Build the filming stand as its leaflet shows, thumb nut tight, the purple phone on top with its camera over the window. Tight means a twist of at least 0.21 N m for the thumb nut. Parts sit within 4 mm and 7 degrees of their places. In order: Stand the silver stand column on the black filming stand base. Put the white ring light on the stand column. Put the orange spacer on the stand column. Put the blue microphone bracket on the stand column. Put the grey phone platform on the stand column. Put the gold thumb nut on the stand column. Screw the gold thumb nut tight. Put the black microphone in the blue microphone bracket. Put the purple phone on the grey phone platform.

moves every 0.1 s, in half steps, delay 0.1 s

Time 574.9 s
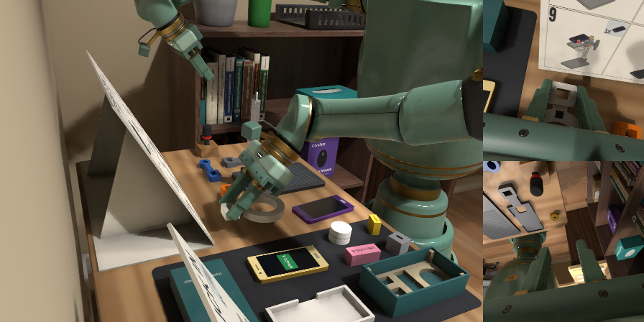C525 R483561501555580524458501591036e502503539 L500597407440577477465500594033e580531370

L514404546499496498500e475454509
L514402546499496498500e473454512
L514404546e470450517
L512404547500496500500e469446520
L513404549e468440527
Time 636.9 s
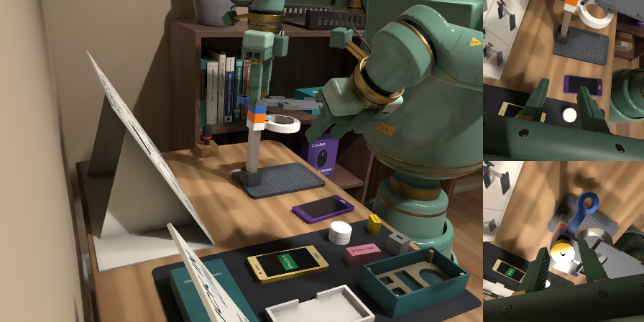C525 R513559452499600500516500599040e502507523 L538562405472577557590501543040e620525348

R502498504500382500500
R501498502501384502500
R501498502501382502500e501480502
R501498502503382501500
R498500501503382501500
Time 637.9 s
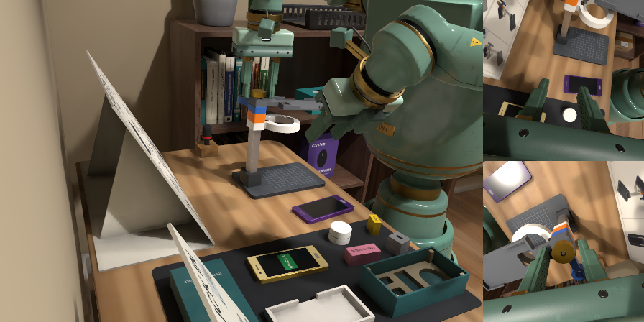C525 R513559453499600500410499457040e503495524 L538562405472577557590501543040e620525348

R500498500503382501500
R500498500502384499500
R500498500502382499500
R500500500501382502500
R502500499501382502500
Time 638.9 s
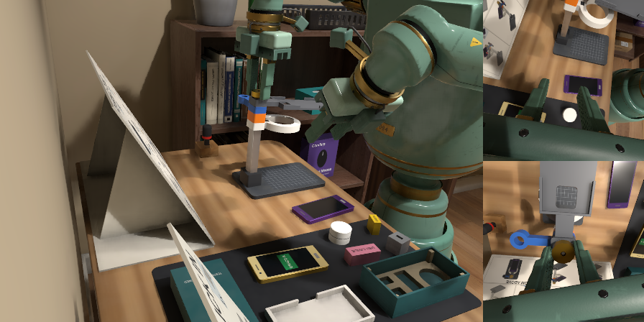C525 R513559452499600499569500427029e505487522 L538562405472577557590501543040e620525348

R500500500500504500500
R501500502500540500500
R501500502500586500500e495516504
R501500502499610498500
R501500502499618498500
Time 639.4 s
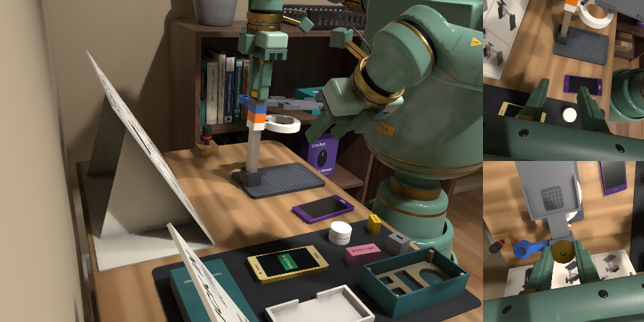C525 R513559452499600500524500403029e505489523 L538562405472577557590501543040e620525348

R502500504497618499500
R502500504497618499500
R502500504499618498500
R501500502499616498500
R503500501499618498500
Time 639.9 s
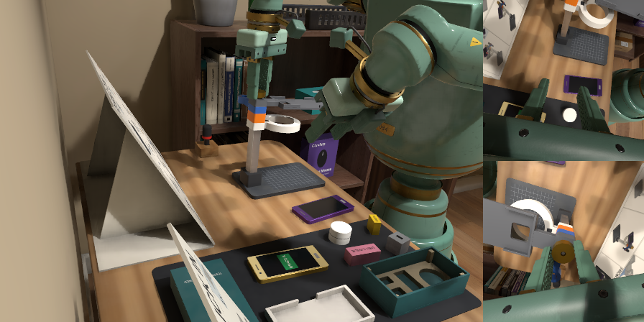C525 R513559452499600499425499434029e503494524 L538562405472577557590501543040e620525348

R503500501499618498500
R503500501499618498500
R503500501499618498500
R503500501499618498500
R504500500497620499500
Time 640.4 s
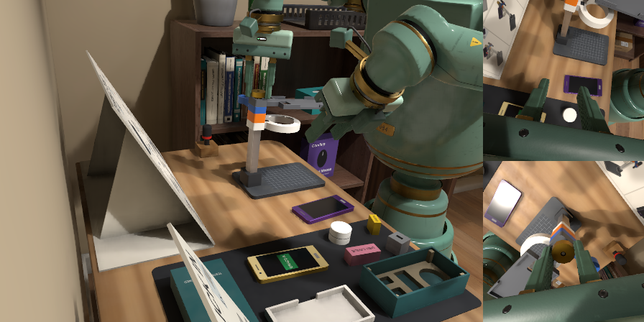C525 R513559452499600500407499536029e503499524 L538562405472577557590501543040e620525348

R504500500497618499500e497530499
R503500501499618498500
R502500499499618498500
R502500499499618498500
R502500499500618500500
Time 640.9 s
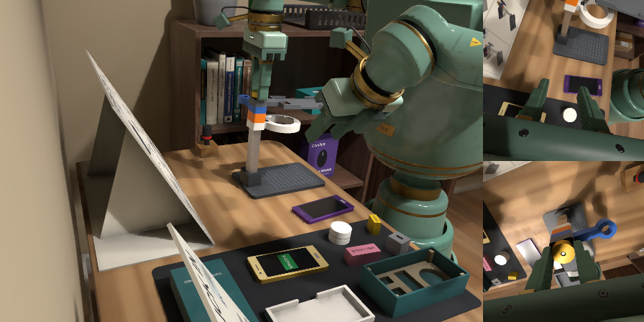C525 R513559452499600499489501599029e502506524 L538562405472577557590501543040e620525348

R502500499500618500500
R502500499499618498500
R502500499497618499500
R502500499497618499500
R500500500499616498500e504536494
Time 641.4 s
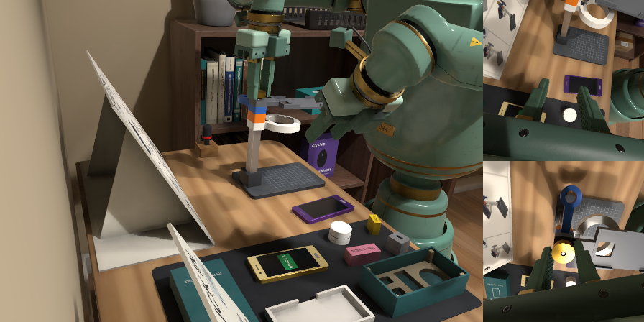C525 R513559452499600499583501556029e503513523 L538562405472577557590501543040e620525348

R500500500499580498500
R503500501500532500500
R503500501500506500500
hold
R501500502499500498515
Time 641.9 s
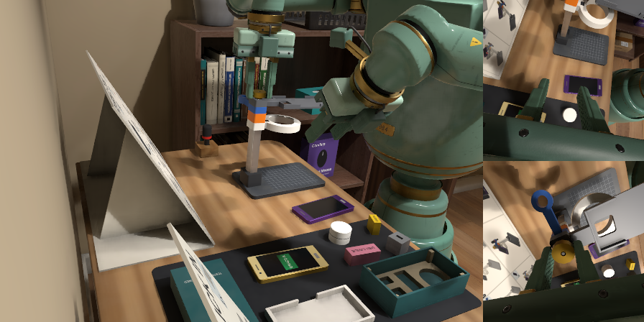C525 R513559452499600500597501523029e503516522 L538562405472577557590501543040e620525348

R503500501499500498511
R500500500500496500500
R500498500501460502500
R503498501501416502500
R503498501503392501500
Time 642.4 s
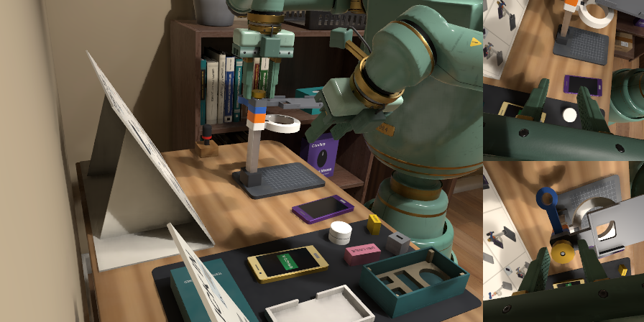C525 R513559452499600499586501551040e503514523 L538562405472577557590501543040e620525348

R501500502503384501500
R501500502502384499500
R501498502500386500500
R501498502500384500500
R502498504501384502500
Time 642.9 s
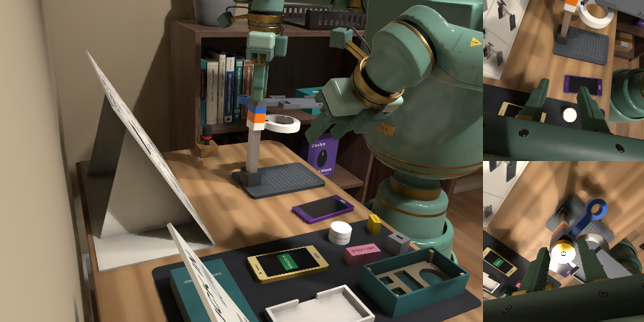C525 R513559452500600499496501600040e502506524 L538562405472577557590501543040e620525348

R501498502501386502500
R501498502503384501500
R499498503503384501500e502480499
R499498503500386500500
R498500501500384500500
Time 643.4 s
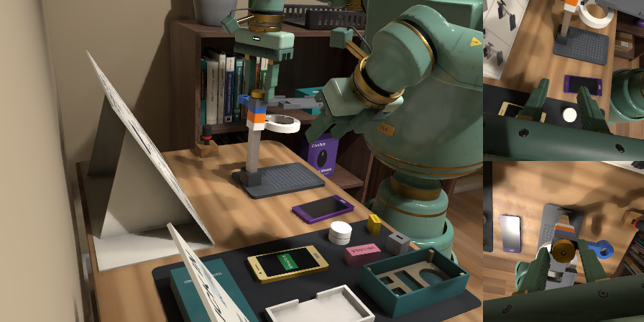C525 R513559453499600500411500545040e503500524 L538562405472577557590501543040e620525348

R498500501503384501500
R500498500503384501500
R500498500500384500500
R500498500500386500500
R500500500501386502500
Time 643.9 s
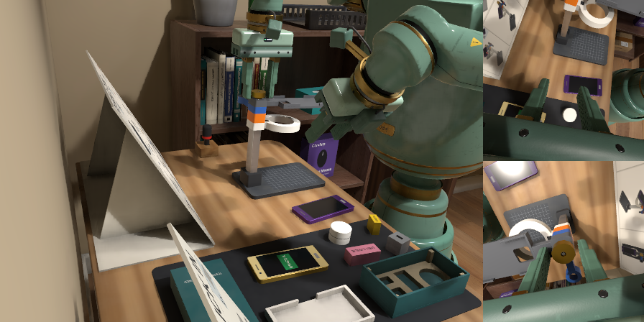C525 R513559453500600499418499443040e503494524 L538562405472577557590501543040e620525348

R500498500503384501500
R500498500503384501500
R500498500503384501500
R502500499500386500477
R501498497500422500500
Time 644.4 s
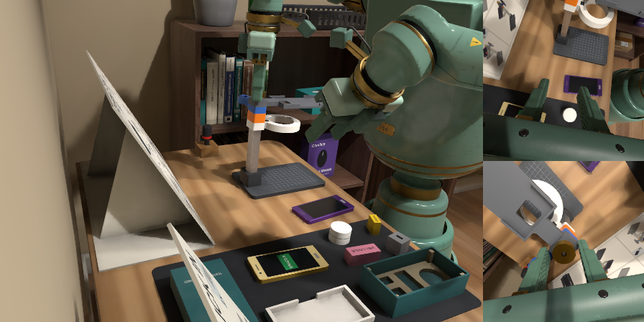C525 R513559452499600499510499400038e505489523 L538562405472577557590501543040e620525348

hold
R501500502500494500500
R501500502500502500500
R501500502500538500500
R501500502500582500500
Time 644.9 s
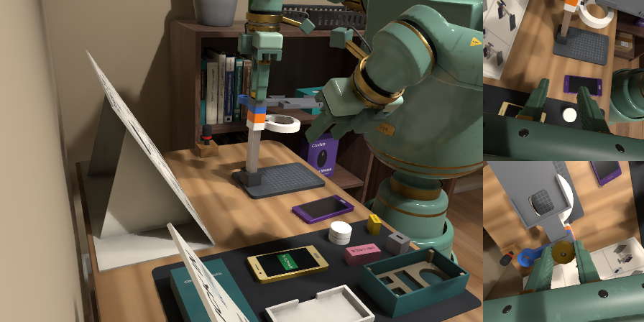C525 R513559452499600499513499401029e505489523 L538562405472577557590501543040e620525348

R501500502499606498500e495518504
R502500504499612498500
R502500504499612498500
R503500501500612500500
R503500501499612498500
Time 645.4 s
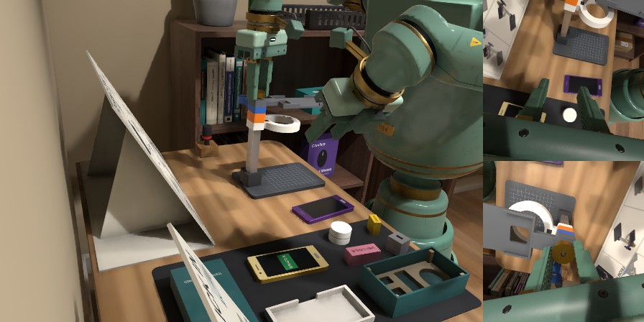C525 R513559452499600499423499436029e504493524 L538562405472577557590501543040e620525348

R503500501499612498500
R503500503499612498500
R503500501499612498500
R503500501499612498500e496528502
R503500501499612498500
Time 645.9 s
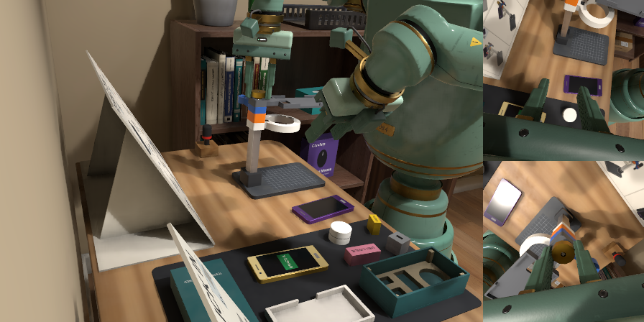C525 R513559452499600500406499533029e503499524 L538562405472577557590501543040e620525348

R503500501497614499500
R504500500497614499500
R502500499499612498500
R502500499499610498500
R502500499499612498500
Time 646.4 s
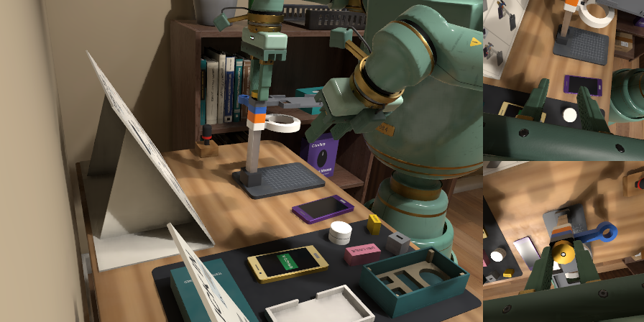C525 R513559452499600499480501598029e502505524 L538562405472577557590501543040e620525348

R502500499500612500500
R502500499500590500500
R503500501500566500500
R503500501499550498500
R503500501499548498500
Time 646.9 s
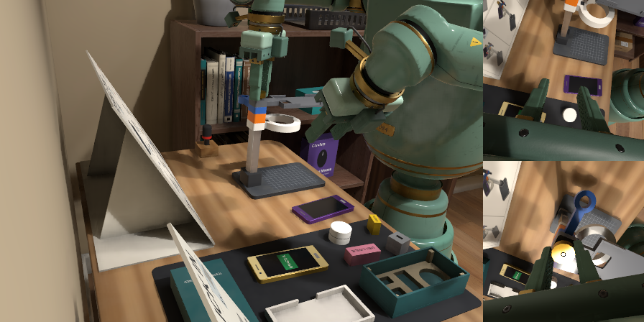C525 R513559452499600499553501585029e502510524 L538562405472577557590501543040e620525348

R502500499499548498500
R502500499500546500500
R502500499501546497500
R503500501499546498500
R501500502499546498500
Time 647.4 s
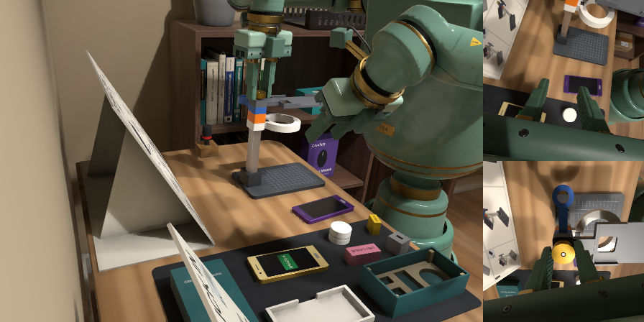C525 R513559452499600499584501555029e503513523 L538562405472577557590501543040e620525348

R501500502500548500500
R501500502500538500500
R503500501500524500500
R501500502500518500500
R501500502502516499500
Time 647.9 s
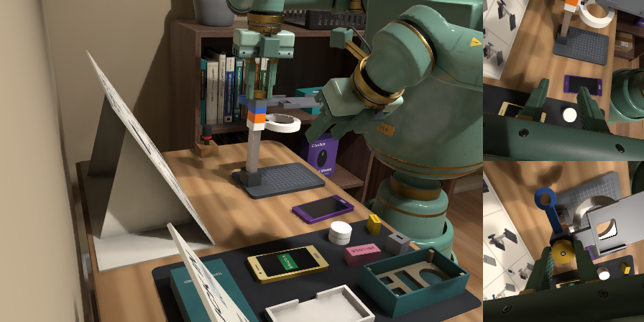C525 R513559452499600499596502528029e503515523 L538562405472577557590501543040e620525348

R501498502500496500500
hold
hold
R502498499
hold
R502498499500504500500
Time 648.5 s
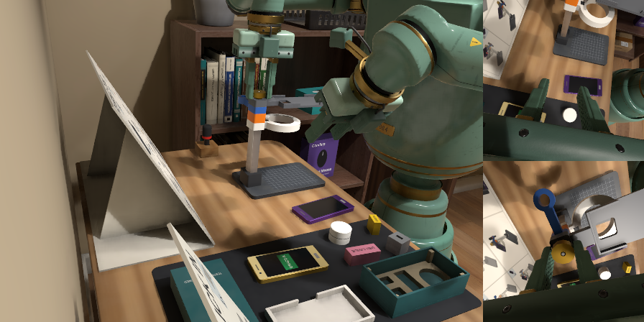C525 R513559452499600499596501529028e503515523 L538562405472577557590501543040e620525348

R502500499500520500500
R502500499500530500500
R503500501499524498500
hold
hold
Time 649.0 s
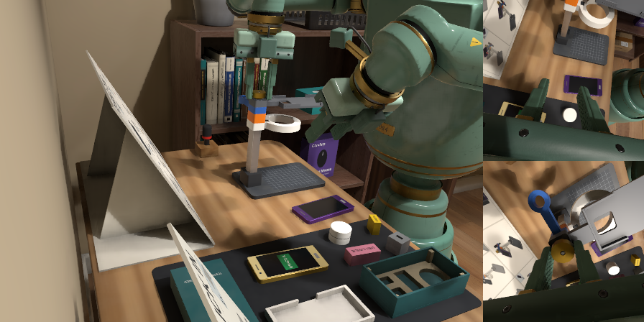C525 R513559451499600499599501515029e503516522 L538562405472577557590501543040e620525348

R503500501500502500515
R503500501500502500512
hold
R501498502
hold
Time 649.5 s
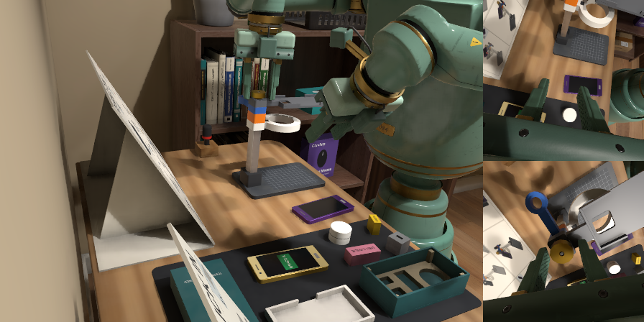C525 R513559452499600499599501514041e503516522 L538562405472577557590501543040e620525348

R501488502
R499474503
R493468510497486499500
R485470520493470499500
R476484535488454497500
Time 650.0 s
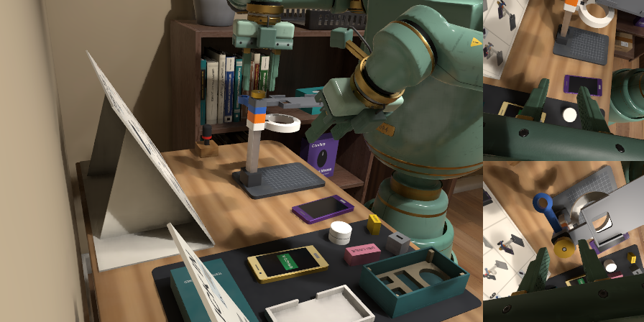C525 R512553454500600497597501524041e502513526 L538562404472577557590501543040e620525348

R469498544484444494500
R466512548484438489500
R470524546486438489503
R472534545486438489500
R473542547488438488500
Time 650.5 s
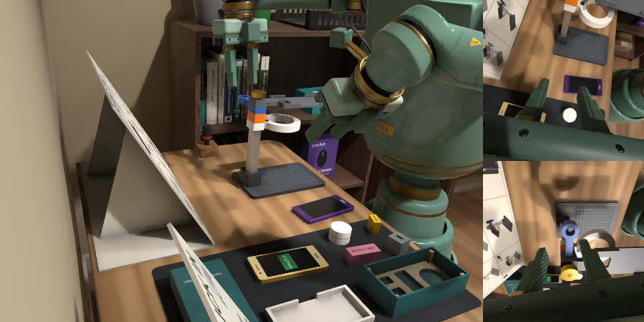C525 R503558465514598486570500571044e503516544 L538562405472577557590501543040e620525348

R471546550489436485500
R471550550491436484500
R470550550494438485500
R469550553495438485500
R469548555497436484500
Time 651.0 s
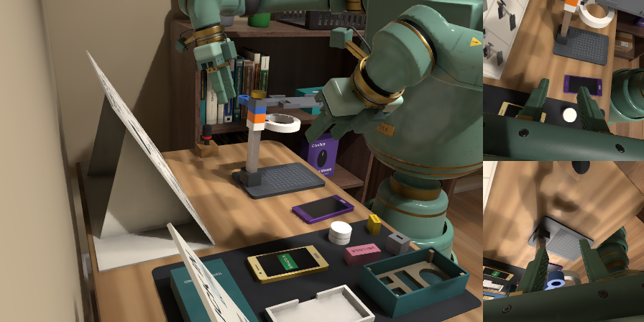C525 R495571479535593493520500598044e504518549 L538562405472577557590501543040e620525348

R468548556499436483500
R469548553502438484500
R470544552503442486500
R477534543504454489500
R482522530504468494500
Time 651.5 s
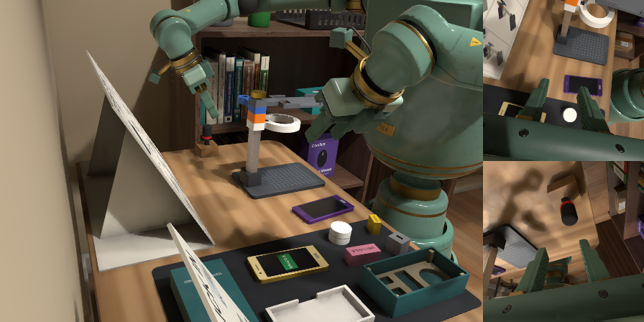C525 R487583492547587515468501595044e503516541 L538562405472577557590501543040e620525348

R489512516503482497500
hold
R501500502500498500500
hold
R502500499
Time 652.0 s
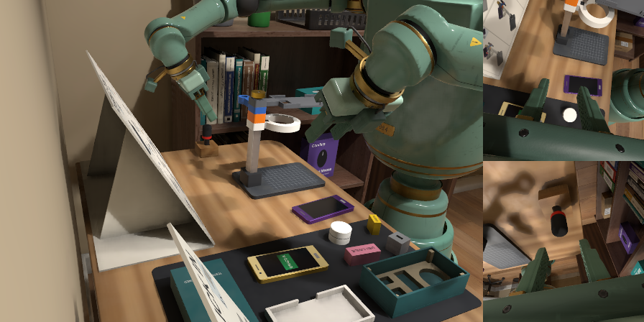C525 R486584494547586519461501592044e502516538 L538562405472577557590501543040e620525348

R502506499
R502516499
R502526499499500503500
R500530500
R500532500
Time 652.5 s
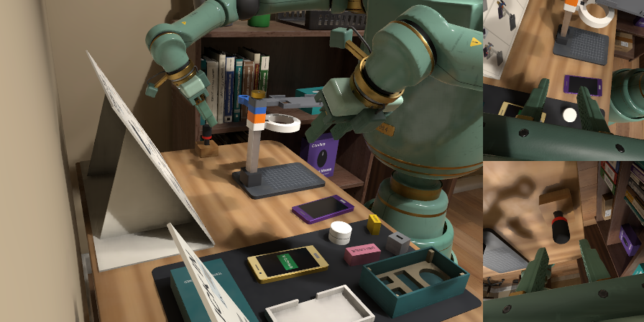C525 R486590494546587519461501592044e503519537 L538562405472577557590501543040e620525348

R500532500
R502528499
R502524499
R500516500
hold
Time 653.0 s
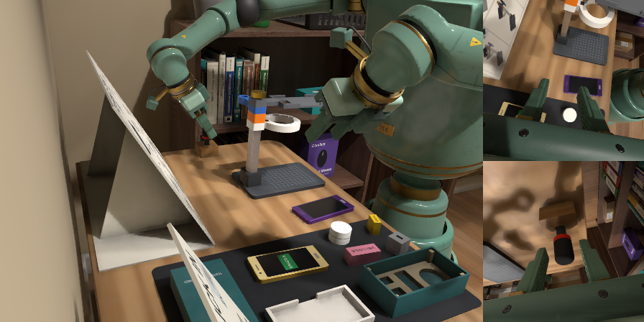C525 R486597494546587519461501592044e503523535 L538562405472577557590501543040e620525348

hold
R503500501500500500473
hold
hold
R500498500
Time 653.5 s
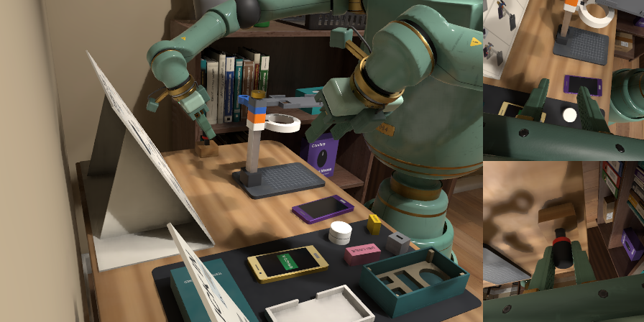C525 R486597494546586519461501592023e503523535 L538562405472577557590501543040e620525348

hold
R500490500500500500493
R500478500
R504460498
R507444495
R514430483500506500500
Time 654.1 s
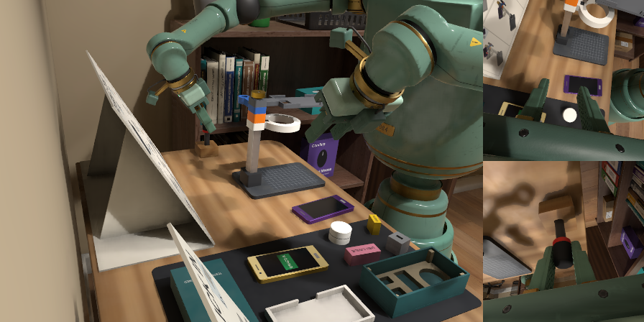C525 R486589493546587519461501592023e503519537 L538562405472577557590501543040e620525348

R525422472500516500500
R530418465498522501500
R533416461498522501500
R535414461499522498500
R536414458499522498500
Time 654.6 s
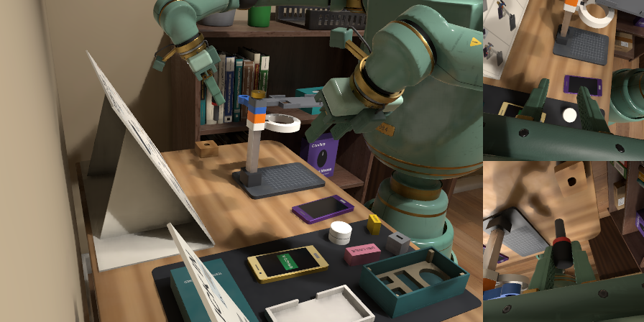C525 R494568484548587510477501597023e502510541 L538562405472577557590501543040e620525348

R536412458498522501500
R536414458498524501500e500484500
R542432451497526499500
R547458442497528499500
R541482449498524501500
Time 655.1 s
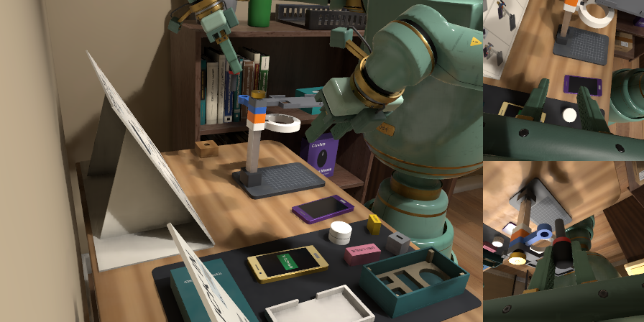C525 R504549471548588498500502600023e502508540 L538562405472577557590501543040e620525348

R530498465500518500500
R516504482500510500500
hold
hold
hold
hold
